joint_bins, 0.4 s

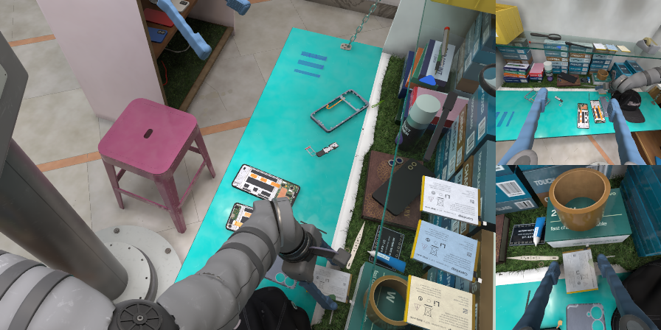R joints 85 29 -122 83 65 -65 -59, 679 -245 23, 52 -22 -83, -40 -92 0, 80. L joints 49 58 -35 143 78 -82 -119, 496 141 377, 71 -49 -50, -58 -82 -2, 124. Camera 481 -459 848, 5 53 -84, 100 -10 0

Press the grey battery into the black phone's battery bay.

128 128 128 128 128 128 128 108 128 128 128 128 128 128 128 255
